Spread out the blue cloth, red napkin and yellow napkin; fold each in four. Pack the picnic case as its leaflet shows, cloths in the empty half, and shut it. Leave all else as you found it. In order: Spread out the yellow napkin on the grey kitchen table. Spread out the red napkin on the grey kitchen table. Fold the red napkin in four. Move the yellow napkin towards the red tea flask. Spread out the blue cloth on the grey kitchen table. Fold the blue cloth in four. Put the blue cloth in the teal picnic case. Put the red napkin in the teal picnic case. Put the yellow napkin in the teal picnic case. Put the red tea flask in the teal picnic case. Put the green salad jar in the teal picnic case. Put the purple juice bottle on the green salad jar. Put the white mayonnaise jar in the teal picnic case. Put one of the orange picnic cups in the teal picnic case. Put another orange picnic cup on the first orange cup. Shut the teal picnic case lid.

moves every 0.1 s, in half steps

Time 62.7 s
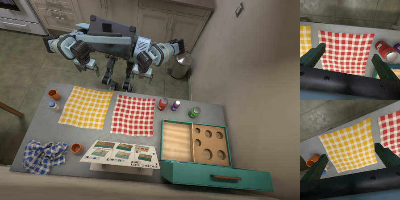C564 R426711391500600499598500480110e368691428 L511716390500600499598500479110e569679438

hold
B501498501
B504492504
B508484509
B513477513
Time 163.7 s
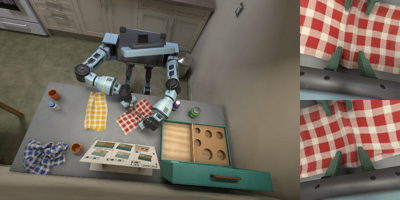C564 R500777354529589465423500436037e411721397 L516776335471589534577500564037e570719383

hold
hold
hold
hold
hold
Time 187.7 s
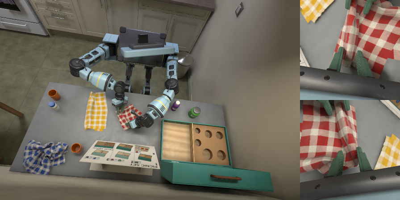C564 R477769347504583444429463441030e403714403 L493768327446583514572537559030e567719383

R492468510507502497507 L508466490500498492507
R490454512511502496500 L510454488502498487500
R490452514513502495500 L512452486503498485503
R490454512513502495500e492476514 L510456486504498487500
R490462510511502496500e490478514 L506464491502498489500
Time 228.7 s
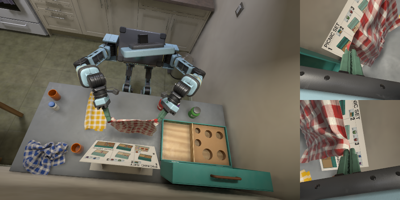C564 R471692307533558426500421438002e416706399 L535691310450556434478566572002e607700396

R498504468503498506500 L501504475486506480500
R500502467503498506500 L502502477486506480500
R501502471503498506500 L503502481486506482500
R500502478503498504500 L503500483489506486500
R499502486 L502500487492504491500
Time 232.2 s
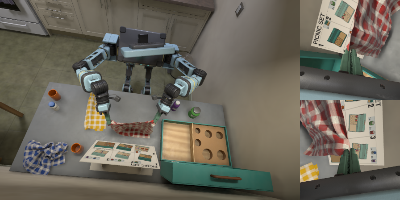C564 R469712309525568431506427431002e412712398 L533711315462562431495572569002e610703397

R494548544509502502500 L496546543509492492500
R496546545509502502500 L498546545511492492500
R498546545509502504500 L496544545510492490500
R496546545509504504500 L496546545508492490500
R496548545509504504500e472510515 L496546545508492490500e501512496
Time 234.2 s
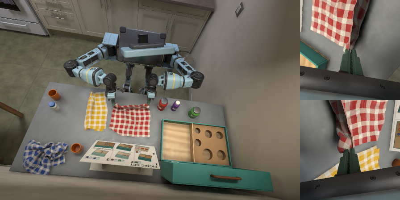C564 R465760359509589455508454411002e390728410 L529759364497588453493546588002e608707394

R497542549511502504500e491506508 L495542550511498496500
R497540547511502504500 L495542548513498495500
R496538545511502504500 L497540547511498496500
R496536542509502504500 L498534541509498496500
R497532537507502505500 L497528535507498497500e484502493
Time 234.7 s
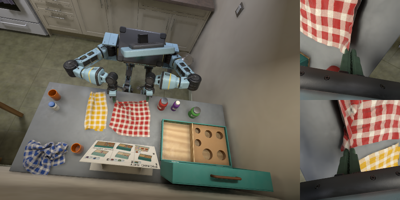C564 R464770371505593463508462408002e388731412 L528769376501592462493538592002e604711391

R497524529507502503500 L497524529508498499500
R498518521507500503500 L498518523506498499500
R499512514504500501500 L499514516504500499500
R500508508 L498508511
R501504504 L499504504502500500500
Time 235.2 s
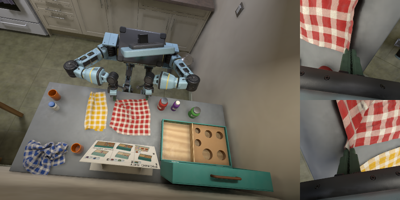C564 R463774376503594466508466406002e387733412 L528773381502594465493535593002e602712390

hold
hold
hold
R498502511498500500500 L500502508498500500500
R498504521496500501500 L498504521496500501500
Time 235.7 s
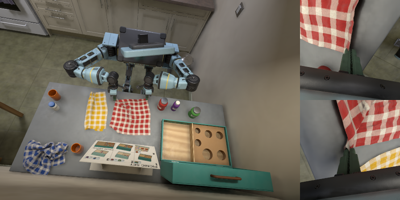C564 R463775377503594465508465407002e387733413 L528774382502594465492535593002e602712390

R497506529496500501500 L497506529496500499500
R497506529496500499513 L498504531496500499513
R497504519 L500502520
hold
L500500500
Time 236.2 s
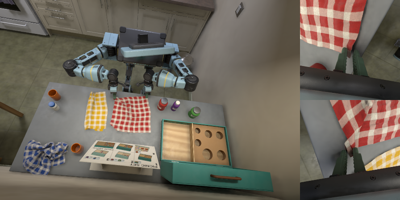C564 R463775382503593462507462408015e385734415 L527775387503593462493538592015e599711389

R500500500500500500510 L500500500500500500510
R501496504 L498498502
R499492506500500500507 L499494506500500500507
R500486510504500501500 L498484511504500499500
R499476514508500500508 L499476514508500500508
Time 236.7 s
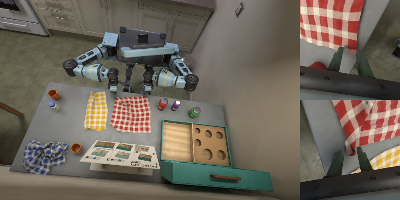C564 R463773384503593464508464407038e385733415 L527772389503593464493536593038e599710389

R499464514514500501500e504470497 L498466513514500501500
R500456510516500501506 L500456510517500503506
R501448496519500503500 L499448496519500503500
R503444481521500502506 L502446479518500501506
R503446463518500501500 L503448461518500501500e514490510
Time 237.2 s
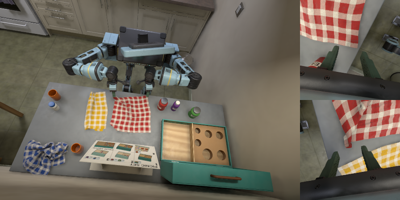C564 R463760382502598480508480402052e388725412 L527760388502598479492521598052e603707392

R504454448518500501503 L504454448518500501503e509494506
R505462438519500503500e538472473 L506460436519500503500e505498503
R506468434517500503500e540460476 L507468431516500501500e497506496
R505478440514500501500e535468479 L507480440514498501500e493510493
R503486453510500500500e530476484 L503488453510500500500e491506494
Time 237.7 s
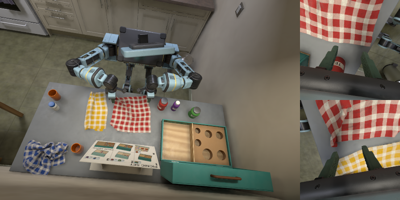C564 R464752367501600496508496400055e398718405 L528751372500600495492505600055e603707392

R501494473e517482493 L503494471504500499500
Re504492499 L500498492
R500500500
hold
R500500498
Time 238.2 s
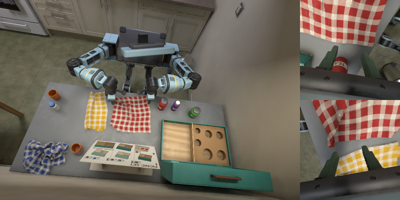C564 R464751364501600496508496400055e400716405 L529750370500600496492504600055e602707391

R501506496500502500500 L499504494500500502500
R504512491 L500510488500502502500
R507522484502504498500 L500522478502504502500
R510530480503506495500 L500528467503506504500
R512534475503506495500 L499534462501506504500
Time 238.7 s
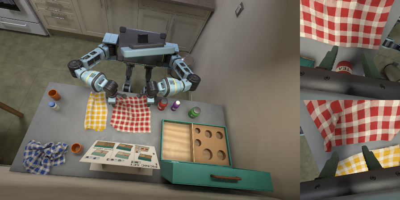C564 R466756361503600498505498400055e401718403 L528755364498600498495502600055e602710390

R512534475502506498500 L501534461501506504500
R512536475501508496500 L499534464501506504500
R512536475501508496500 L499532462501506504500
R512536475501506496500 L499534462501508504500
R512536477501506496500 L500536465503508504500
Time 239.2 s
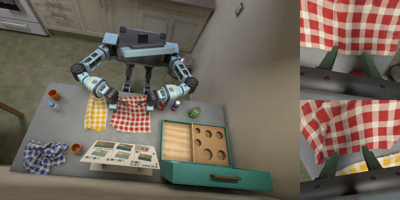C564 R469765354506600499498500400055e404723400 L528764354494600499502501600055e601717388

R509540484 L501538471501504504500
R504540489 L500540480500502502500
R501542496500502500500 L500544490500502502500
R500540498 L499544496
R500532500 L500534500
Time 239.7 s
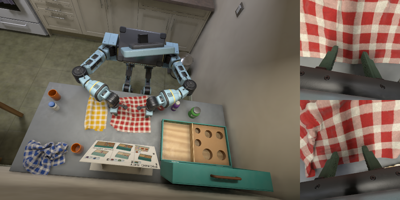C564 R470776352507600500496500400055e405729399 L528775350493600500504500600055e600724387

R500518500 L500522500
R500508500 L500510500
hold
hold
R500504500 L500506500
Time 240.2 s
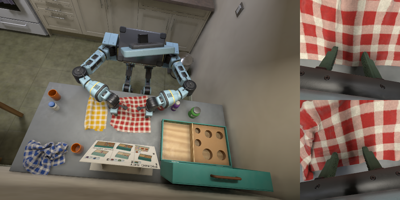C564 R470778352507600499496500400055e405730399 L528777350493600500503500600055e600725386

L500508500
hold
hold
R500504500502500500494 L500508500500500500494
hold
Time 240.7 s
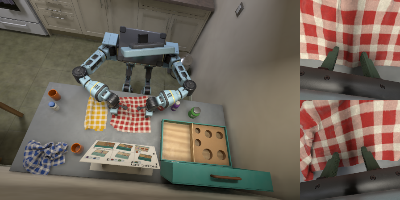C564 R470778352507600500496500400049e405730399 L528777350493600499503501600049e600725386

hold
hold
hold
hold
hold
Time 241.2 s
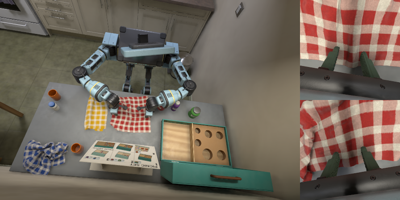C564 R470778352507600500496500400049e405730399 L528777350493600500503501600049e600725386

hold
hold
hold
hold
hold
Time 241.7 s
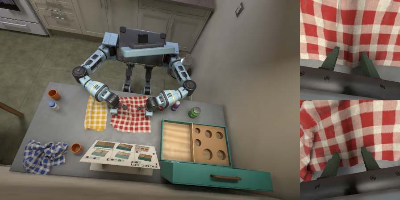C564 R470778352507600500496500400049e405730399 L528777350493600500503501600049e600725386

hold
hold
hold
hold
hold
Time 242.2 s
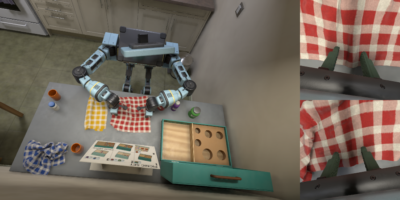C564 R470778352507600500496500400049e405730399 L528777350493600500503501600049e600725386

hold
hold
hold
hold
hold
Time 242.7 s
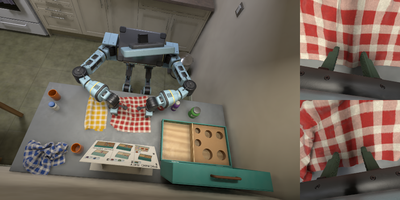C564 R470778352507600500496500400049e405730399 L528777350493600500503501600049e600725386

hold
hold
hold
hold
hold
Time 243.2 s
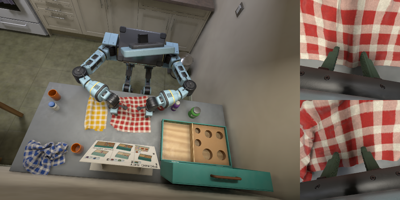C564 R470778352507600500496500400049e405730399 L528777350493600500503501600049e600725386

hold
hold
hold
hold
hold
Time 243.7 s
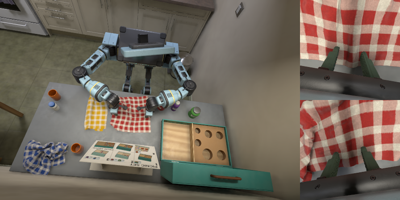C564 R470778352507600500496500400049e405730399 L528777350493600500503501600049e600725386

hold
hold
hold
hold
hold
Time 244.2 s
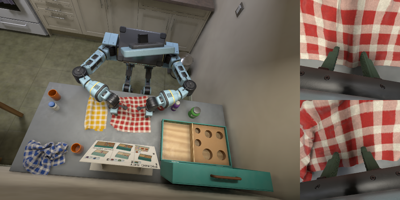C564 R470778352507600500496500400049e405730399 L528777350493600500503501600049e600725386

hold
hold
hold
hold
hold
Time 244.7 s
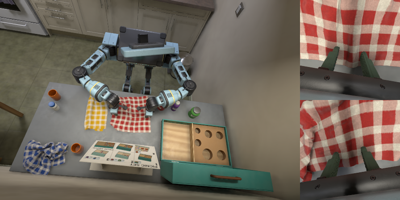C564 R470778352507600500496500400049e405730399 L528777350493600500503501600049e600725386

hold
hold
hold
hold
hold
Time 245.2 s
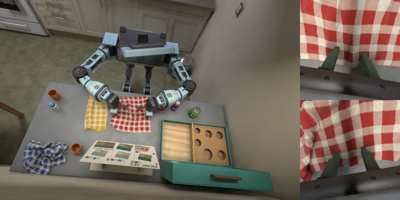C564 R470778352507600500496500400049e405730399 L528777350493600500503501600049e600725386

hold
hold
hold
R500504500500500500494 L500508500502500500494
hold
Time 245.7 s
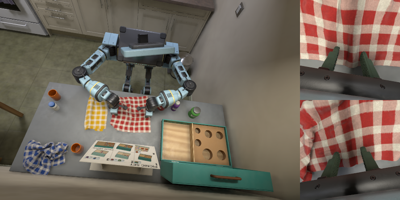C564 R470778352507600499496499400043e405730399 L528777350493600500503500600043e600725386

hold
L500508502500500500500
hold
hold
hold
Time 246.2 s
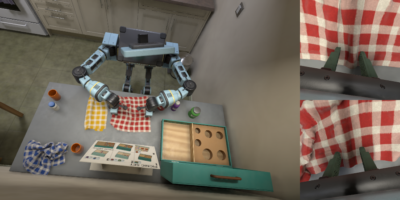C564 R470778352507600499496500400043e405730399 L528777350493600500503501600043e600725386

hold
hold
hold
hold
hold
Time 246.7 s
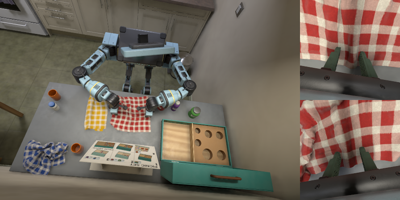C564 R470778352507600499496500400043e405730399 L528777350493600500503501600043e600725386

hold
hold
hold
hold
hold
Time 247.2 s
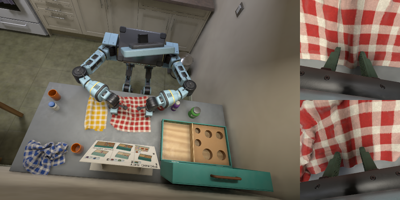C564 R470778352507600499496500400043e405730399 L528777350493600500503501600043e600725386

hold
hold
hold
hold
hold
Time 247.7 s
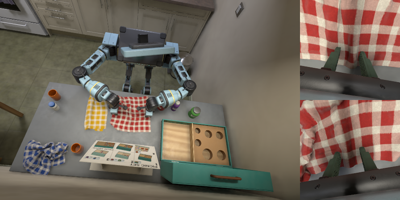C564 R470778352507600499496500400043e405730399 L528777350493600500503501600043e600725386

hold
hold
hold
hold
hold
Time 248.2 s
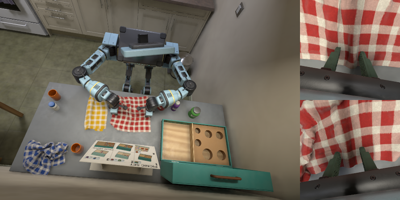C564 R470778352507600499496500400043e405730399 L528777350493600500503501600043e600725386

hold
hold
hold
hold
hold
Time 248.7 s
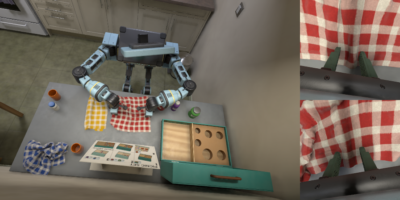C564 R470778352507600499496500400043e405730399 L528777350493600500503501600043e600725386

hold
hold
hold
hold
hold
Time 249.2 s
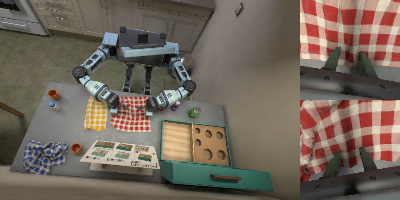C564 R470778352507600499496500400043e405730399 L528777350493600500503501600043e600725386

hold
hold
hold
hold
hold
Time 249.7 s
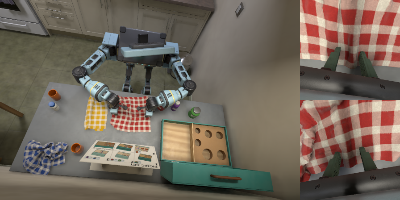C564 R470778352507600499496500400043e405730399 L528777350493600500503501600043e600725386

hold
hold
hold
hold
hold
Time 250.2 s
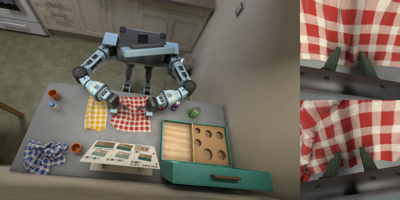C564 R470778352507600499496500400043e405730399 L528777350493600500503501600043e600725386

hold
hold
hold
R500504500502500500493 L500508500502500500494
hold
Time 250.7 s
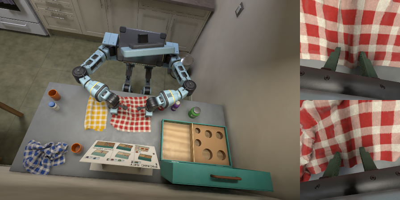C564 R470778352507600500496500400037e405730399 L528777350493600500503500600038e600725386

hold
hold
R500506500500500500495 L500508502500500500494
Le500496500
R500504500500500500497
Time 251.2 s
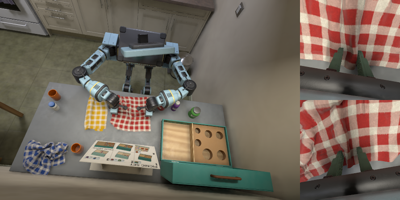C564 R470778352507600499496500400029e405730399 L528777350493600499503501600031e600725386

hold
hold
R500504500502500500496 L500508500502500500494
hold
hold
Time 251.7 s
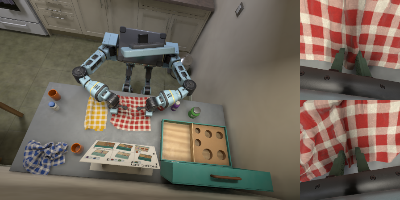C564 R470778352507600500496500400025e405730399 L528777350493600500503500600025e600724386

hold
R500504500500500500494 L500508500500500500494
hold
hold
hold
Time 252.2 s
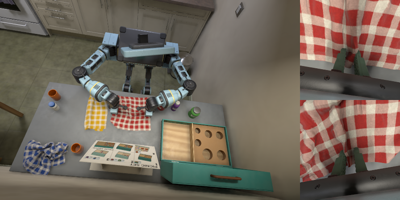C564 R470778352507600499496500400019e405730399 L528777350493600500503501600019e600724386

R500504500500500500494 L500508500500500500493
hold
hold
hold
R500504498502500500493 L500508500502500500494
